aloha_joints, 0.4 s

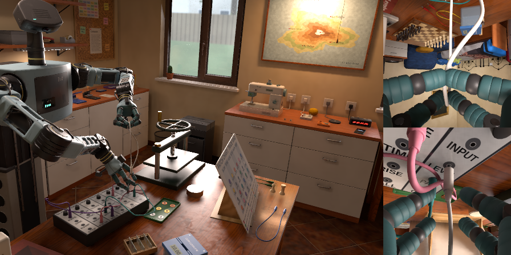R joints 65 15 -111 105 17 -72 7, 429 45 866, 61 18 -77, -28 96 0, 24, tips 19 -20 131, 19 20 131, -19 20 131, -19 -21 131. L joints 75 72 -84 140 -114 29 107, 418 53 1115, 44 -75 -50, 86 51 0, 0, tips 19 4 110, 19 -6 110, -19 -6 129, -19 7 129. Torso joints 776. Base. Camera 943 -1064 1509, -22 93 -30, 97 25 6
[1.311, 1.256, -1.461, 2.444, -1.985, 0.515, 1.871, 0.00, 0.019, 0.004, 0.110, 0.019, -0.006, 0.110, -0.019, -0.006, 0.129, -0.019, 0.007, 0.129, 1.142, 0.260, -1.930, 1.826, 0.293, -1.256, 0.115, 0.21, 0.019, -0.020, 0.131, 0.019, 0.020, 0.131, -0.019, 0.020, 0.131, -0.019, -0.021, 0.131, 0.776, 0.000, 0.000, 0.000]

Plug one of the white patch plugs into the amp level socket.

[1.311, 1.256, -1.461, 2.443, -1.985, 0.514, 1.871, 0.00, 0.019, -0.011, 0.097, 0.019, 0.015, 0.087, -0.019, -0.003, 0.128, -0.019, 0.003, 0.128, 1.142, 0.261, -1.931, 1.828, 0.289, -1.255, 0.116, 0.19, 0.019, -0.017, 0.131, 0.019, 0.018, 0.131, -0.019, 0.018, 0.131, -0.019, -0.017, 0.131, 0.776, 0.000, 0.000, 0.000]
